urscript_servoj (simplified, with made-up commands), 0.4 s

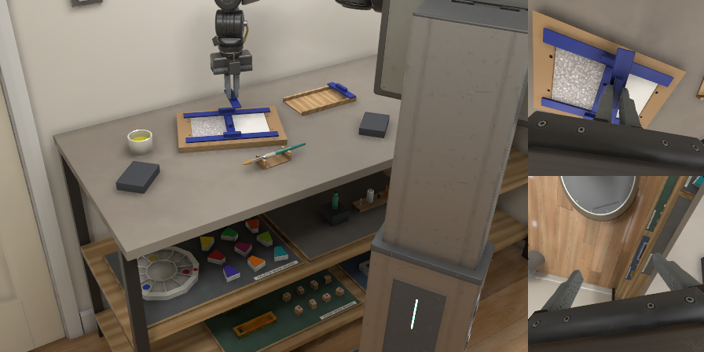R joints 101 -20 -125 113 -50 -4 -142, 314 42 945, 0 0 -100, 0 100 0, 110. L joints 78 33 113 80 72 -7 20, 284 696 897, 0 0 -100, 70 -72 0, 11. Torso joints 847. Base. Camera -1079 -151 1661, 73 40 -55, 48 -88 0
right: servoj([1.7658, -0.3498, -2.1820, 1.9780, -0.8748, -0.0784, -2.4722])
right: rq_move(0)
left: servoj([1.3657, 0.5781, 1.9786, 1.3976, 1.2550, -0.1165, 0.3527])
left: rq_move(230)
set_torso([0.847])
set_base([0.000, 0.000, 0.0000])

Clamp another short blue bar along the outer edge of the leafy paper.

left: servoj([1.3299, 0.8106, 2.0426, 1.2787, 1.2431, -0.0701, 0.1450])
left: rq_move(255)
set_base([0.000, 0.000, 0.0001])
